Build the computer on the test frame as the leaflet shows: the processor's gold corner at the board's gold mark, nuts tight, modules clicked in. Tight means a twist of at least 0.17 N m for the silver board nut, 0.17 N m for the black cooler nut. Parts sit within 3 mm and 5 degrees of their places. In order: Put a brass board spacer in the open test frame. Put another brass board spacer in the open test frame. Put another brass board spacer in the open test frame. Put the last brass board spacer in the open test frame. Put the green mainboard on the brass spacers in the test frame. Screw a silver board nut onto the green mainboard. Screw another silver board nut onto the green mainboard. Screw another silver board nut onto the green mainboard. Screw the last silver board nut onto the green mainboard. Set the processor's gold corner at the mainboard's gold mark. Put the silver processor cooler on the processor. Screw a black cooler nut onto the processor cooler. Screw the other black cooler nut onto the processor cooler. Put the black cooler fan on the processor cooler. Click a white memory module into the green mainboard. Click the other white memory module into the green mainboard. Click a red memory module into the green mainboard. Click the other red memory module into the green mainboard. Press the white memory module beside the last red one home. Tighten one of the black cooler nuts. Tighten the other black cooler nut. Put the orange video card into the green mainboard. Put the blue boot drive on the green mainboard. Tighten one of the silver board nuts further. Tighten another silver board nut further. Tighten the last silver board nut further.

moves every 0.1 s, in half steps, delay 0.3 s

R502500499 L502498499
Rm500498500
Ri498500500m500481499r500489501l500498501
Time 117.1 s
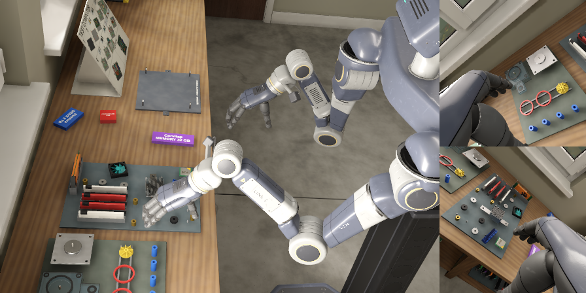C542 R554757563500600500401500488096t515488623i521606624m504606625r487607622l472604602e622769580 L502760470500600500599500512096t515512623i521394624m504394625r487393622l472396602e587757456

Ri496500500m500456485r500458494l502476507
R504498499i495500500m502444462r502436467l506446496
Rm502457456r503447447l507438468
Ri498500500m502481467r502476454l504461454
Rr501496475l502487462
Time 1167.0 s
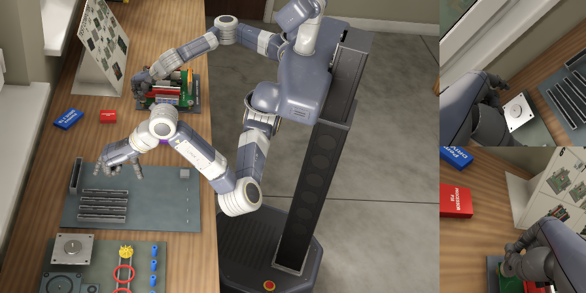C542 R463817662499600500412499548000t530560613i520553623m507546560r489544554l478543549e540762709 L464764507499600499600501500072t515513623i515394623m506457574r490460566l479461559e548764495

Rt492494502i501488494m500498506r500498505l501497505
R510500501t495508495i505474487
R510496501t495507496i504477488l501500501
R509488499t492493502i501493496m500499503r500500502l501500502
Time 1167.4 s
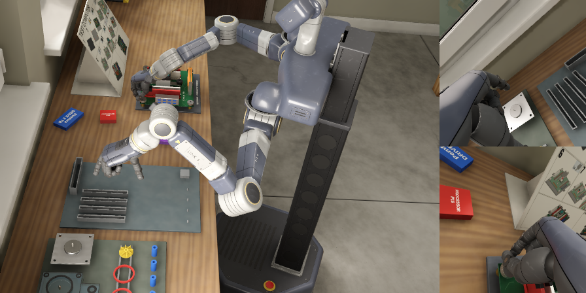C542 R463816662498600500412499548000t525552618i516556623m507545563r490542556l478541551e540762709 L464764506499600499600501500072t515513623i515394623m506457574r490460566l479461559e548764495

R509480499t490475507i498512502m500499503r500497504l501498503
R507480500t489468507i497521503m500497505r500499506l501498506
R501484502i498519503m500498504
R499492503m499499504r500501503l500500503
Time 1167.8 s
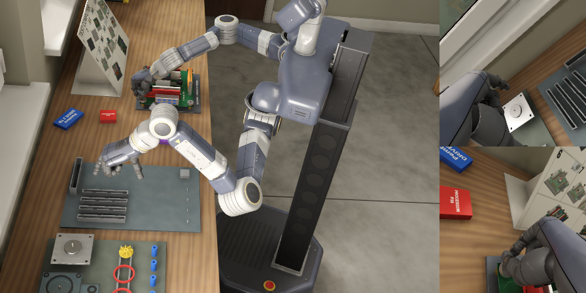C542 R464814662499600500412499548000t524548619i517555622m507544568r490541560l479540554e540761709 L465764507499600499600501500072t515513623i515394623m506457574r490460566l479461559e548764495

Rm499502504r500500502
Rt500499500l500500501
Rm500501501
Rm500501501
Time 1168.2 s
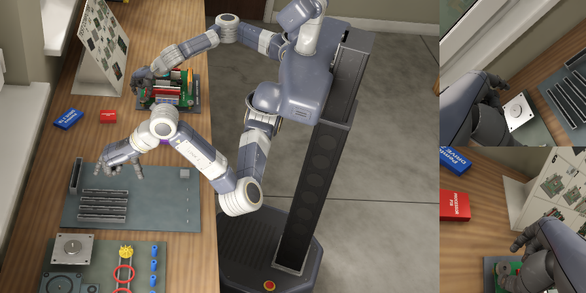C542 R463812662499600500412499547023t515520625i515573625m506542573r490540565l479539559e540761710 L464764506499600499600501500072t515513623i515394623m506457574r490460566l479461559e547764495

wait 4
R501500502
hold
hold
R503498501
hold
hold
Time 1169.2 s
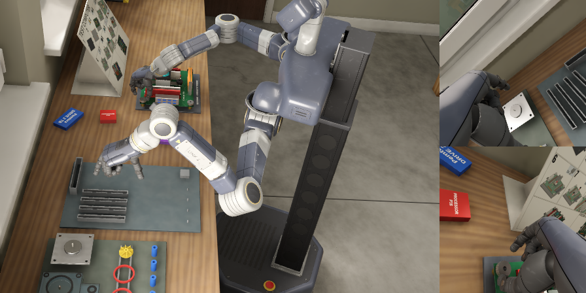C542 R463813662499600500412499547024t515520625i515574625m506544574r490540566l479539560e540761709 L464764506499600499600501500072t515513623i515394623m506457574r490460566l479461559e547764495

R503498501500484500500t500504500i500497500
R506498501500470500500t500506499i501495499m500500499
R508498502500466500500t501518496i502483497m500500497r500500498l500501498e519498525
R507500500500464500500t500504499i500496500m500499500r501500500l501500500
R507500500500464500500t501514496i501487497m500500499r500500498l500500498
R507502500500466500500t499492502i499507502m500500502r500500501l500500501
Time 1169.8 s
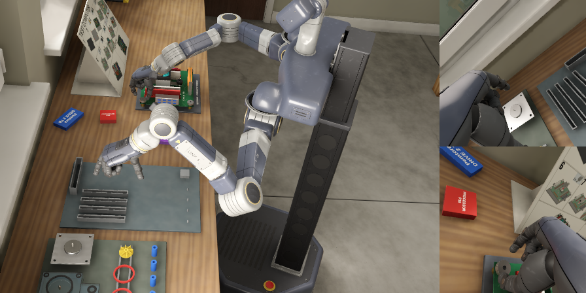C542 R464813662499600500405499531014t515527624i516568624m506544573r490540566l479539559e543761713 L464764506499600499600501500072t515513623i515394623m506457574r490460566l479461559e547764495

R507502500500466500500l500500501
R506502501500466500500i499509502e516500516
R504502499498464501500
R503502501500464500500
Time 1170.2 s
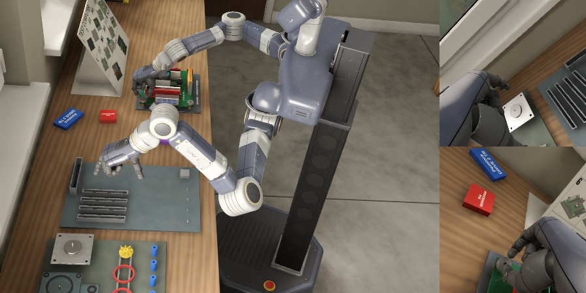C542 R465813662500600501400500504011t515529624i516566625m506543574r490540565l478539559e547762718 L464764506499600499600501500072t515513623i515394623m506457574r490460566l479461559e547764495

R503504501500466500500
R504506502500468500500
R504510502499480498500
R501514502
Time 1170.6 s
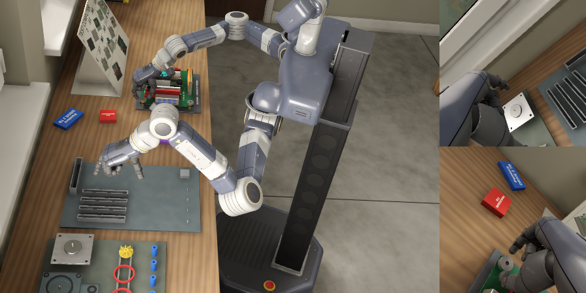C542 R465814661500600500403500477017t515524624i515570625m506544574r490540566l479539560e550763721 L464764506499600499600501500072t515513623i515394623m506457574r490460566l479461559e547764495

R503510501500498500500
hold
hold
hold
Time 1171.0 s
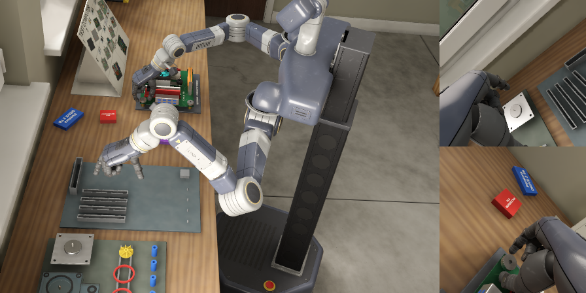C542 R465817661500600500405500468017t515524624i515570625m506544574r490540566l479539560e551766721 L464764506499600499600501500072t515513623i515394623m506457574r490460566l479461559e547764495

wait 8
R500498500t501504500i500498500
Rt501506500i500495500
hold
Rt500505500i500495500
Rt500499500i500495500
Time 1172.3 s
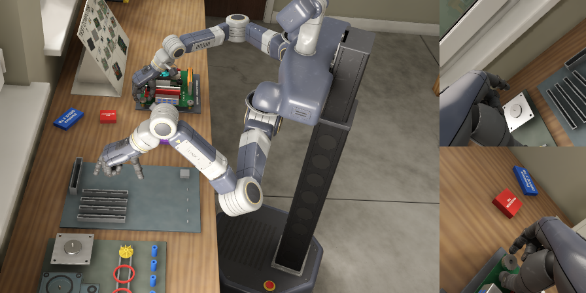C542 R465817661500600500405500468014t515527624i515568626m506543574r490540566l479539560e550766721 L464764506499600499600501500072t515513623i515394623m506457574r490460566l479461559e547764495

Rt500506498i500493498
Rt502519493i503481493m500500497r500500498l500500498
R503500501500502500500t503531487i505471487r500500497l501500497
R501498502500508500500t503534485i506468485m500500497e497490499
R501498502500514500500t503534485i505468484m500500497r500500497l501501497
R501498502501518502500t504535484i505467483m500500497r500500497
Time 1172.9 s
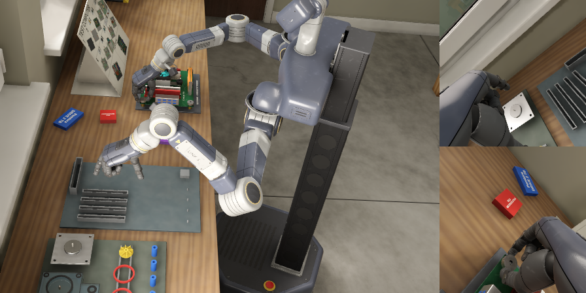C542 R465817661500600500405500468008t516531624i516563625m506544573r490540565l479539559e550766721 L464764506499600499600501500072t515513623i515394623m506457574r490460566l479461559e547764495

R502498506501520502500t504535483m500500497l500500498
R500498507500518500500m500500497r500500497l500500498
R500498507500518500500m500500497l500500498
Rt506535483m500500497r500501497l500501498
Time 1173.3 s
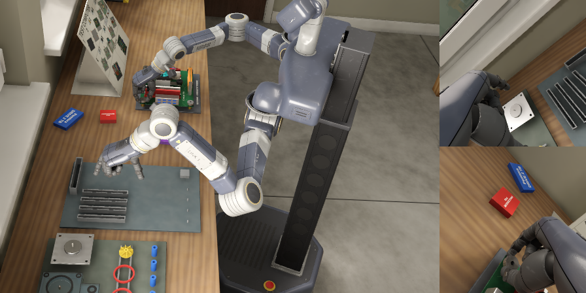C542 R465817661500600500402500478005t515532624i517561625m506544569r490540561l479540555e549764720 L465764506499600499600501500072t515513623i515394623m506457574r490460566l479461559e547764495

hold
Rt508535483m500500497r500501498l500501498
hold
hold
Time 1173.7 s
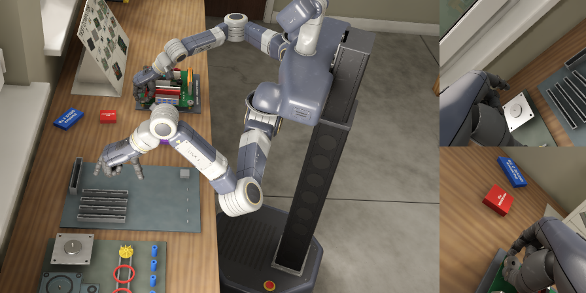C542 R465817660500600499401500487004t513533623i517561625m506544566r490541558l479540553e549764719 L465764506499600499600501500072t515513623i515394623m506457574r490460566l479461559e547764495

Rm500501499r499501499l500501499
hold
hold
R501498502500500500500
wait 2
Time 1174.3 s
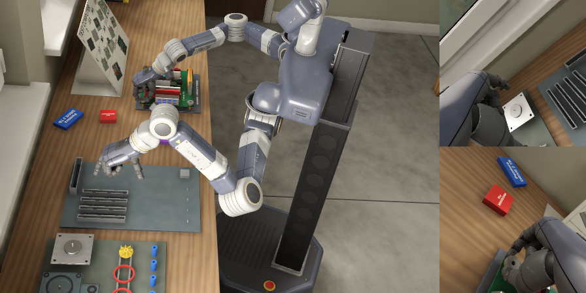C542 R465817660500600499401500487005t514533623i517561625m506545563r490542556l478542551e549764719 L465764506499600499600501500072t515513623i515394623m506457574r490460566l479461559e547764495

R502498506t508535483r500501499
Rt508533484i504471485
R501498509t504517494i502485494
R499496513501502502500t500499500i499500500r500499501
R499496513503504501500t499498500i499501500
Rt499498500i499502500
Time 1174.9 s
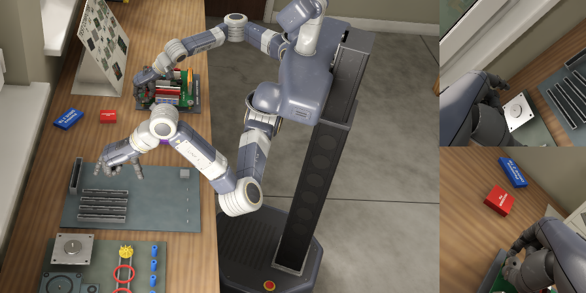C542 R466817660500600499401500487004t515533623i518560624m506545563r490543556l478542551e549764719 L464764506499600499600501500072t515513623i515394623m506457574r490460566l479461559e547764495

Rt499497500i500503500
Rt500491500i500509500m500499503r500499502l500499502
R502498506500500500500t500489500i499512500m500499507r500499504l500499503
R503498501t501492500m500499509l501498506
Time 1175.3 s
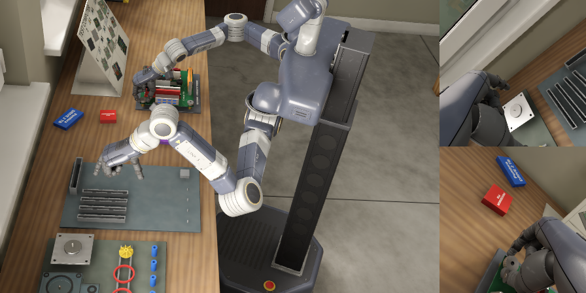C542 R465817661500600500401500488009t514529624i517563625m506545563r490541556l478542551e549764719 L464764506499600499600501500072t515513623i515394623m506457574r490460566l479461559e547764495

Rt501497500i499503500r500500506l500499504
Ri499499500m500500505r500500505
Rr500500504l500500502
hold
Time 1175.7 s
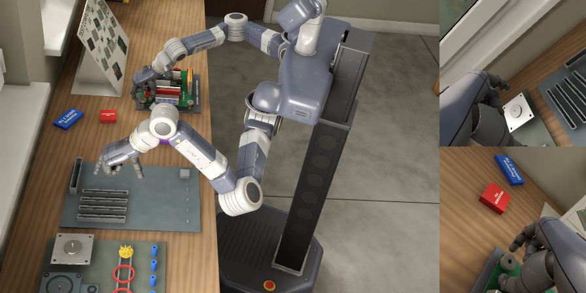C542 R465816662500600500401500488024t515520624i516575625m506543570r490540560l478540555e549764720 L464764507499600499600501500072t515513623i515394623m506457574r490460566l479461559e547764495

R503496501r500500502
Rl501500502
R501494502
R501490502
